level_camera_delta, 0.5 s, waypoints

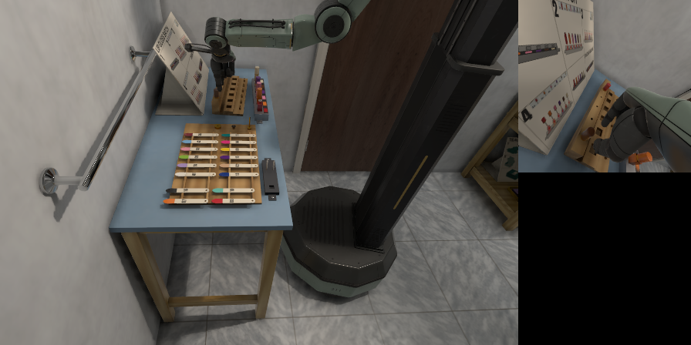R -117 538 1046, 0 100 0, 9 0 100, 15, tips 19 32 148, 21 80 150, 8 53 88, -13 48 79. Base. Camera 1415, 4 69 72, 100 -6 0

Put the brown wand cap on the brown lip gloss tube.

R482501499500493501501t500500500i500500500m500500502r500500500 B500500500
